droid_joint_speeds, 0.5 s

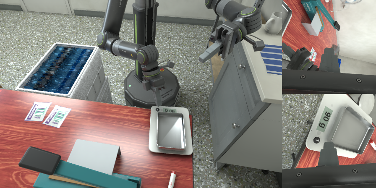R joints 8 32 102 25 -79 -74, 538 -402 75, 50 -6 -87, 86 -12 50, 0. L joints 67 -22 38 62 -64 22, 612 -299 314, 0 -95 -31, 0 -31 95, 0. Torso joints 726. Camera 866 -721 665, -53 37 -76, 58 82 -1

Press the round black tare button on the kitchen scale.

[0.07, 0.12, 0.15, 0.11, -0.19, 0.11, 1.00, 0.00, 0.00, 0.01, -0.01, -0.01, 0.01, 1.00, -0.077]
